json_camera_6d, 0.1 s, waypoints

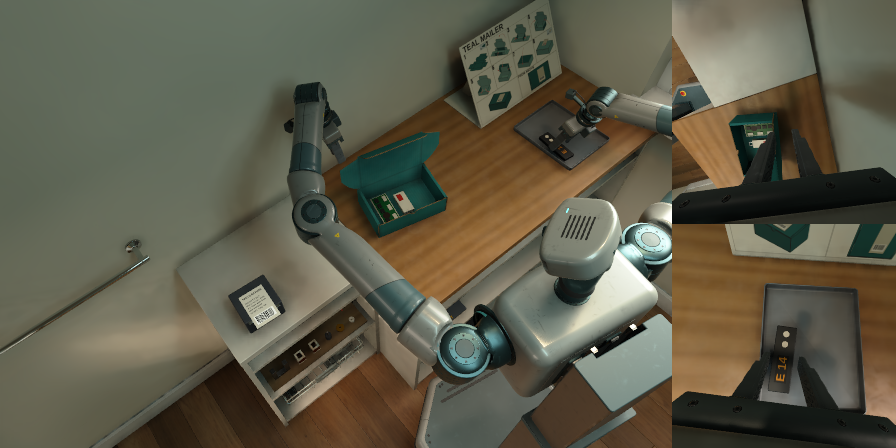R 750 -273 1799, -8 30 95, 85 -47 22, 51. L 6 -205 1587, 27 45 85, -46 -72 53, 30. Base. Camera 1455, -9 -54 -84
{"right": {"position": [0.750, -0.273, 1.799], "rotation": [-0.515, -0.828, 0.222, 0.853, -0.472, 0.221], "gripper": 0.051}, "left": {"position": [0.006, -0.205, 1.587], "rotation": [-0.847, 0.531, -0.009, -0.455, -0.717, 0.527], "gripper": 0.030}, "base": [0.000, 0.000, 0.000]}

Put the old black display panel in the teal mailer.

{"right": {"position": [0.748, -0.268, 1.815], "rotation": [-0.516, -0.828, 0.219, 0.853, -0.473, 0.220], "gripper": 0.051}, "left": {"position": [0.006, -0.206, 1.587], "rotation": [-0.846, 0.533, -0.007, -0.457, -0.718, 0.525], "gripper": 0.030}, "base": [0.000, 0.000, 0.000]}
